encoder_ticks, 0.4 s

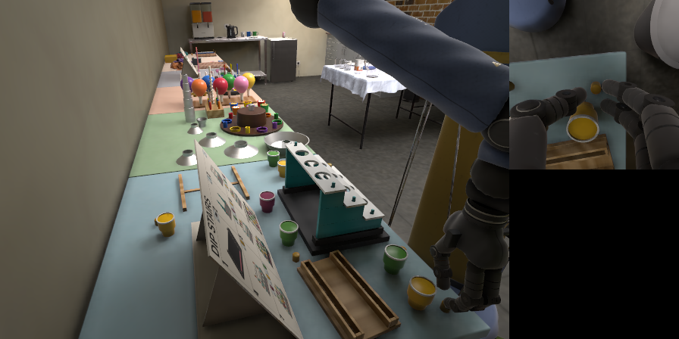R joints 76 6 -111 89 -67 -14 121, 638 138 53, 0 0 -100, 61 80 0, 20, tips 0 -22 177, 15 20 178, -15 20 178. Torso joints 882. Base. Camera 1178 183 543, -57 -67 -47, -75 66 -3
2912,2112,785,3063,1281,1890,3423,20,0,-22,177,15,20,178,-15,20,178,882,0,0,2048

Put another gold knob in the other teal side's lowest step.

2900,2106,769,3043,1302,1886,3409,19,0,-22,176,15,20,178,-15,20,178,881,0,0,2048
